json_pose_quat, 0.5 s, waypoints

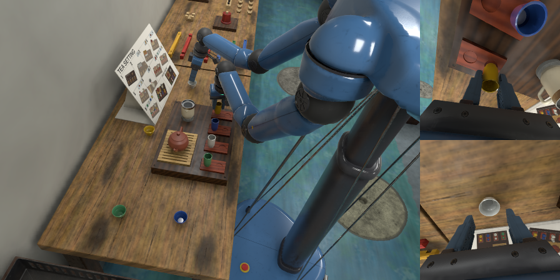R 616 -446 77, 20 4 -98, -19 98 0, 60. L 417 -252 98, 9 -19 -98, 90 44 0, 30. Base. Camera 162 761 985, 18 -66 -73, -94 -34 8
{"right": {"position": [0.616, -0.446, 0.077], "rotation": [0.101, -0.097, 0.990, 0.009], "gripper": 0.060}, "left": {"position": [0.417, -0.252, 0.098], "rotation": [0.090, 0.525, 0.844, -0.055], "gripper": 0.030}, "base": [0.000, 0.000, 0.000]}

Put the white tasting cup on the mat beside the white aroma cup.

{"right": {"position": [0.620, -0.445, 0.030]}, "left": {"position": [0.418, -0.252, 0.087], "gripper": 0.025}}
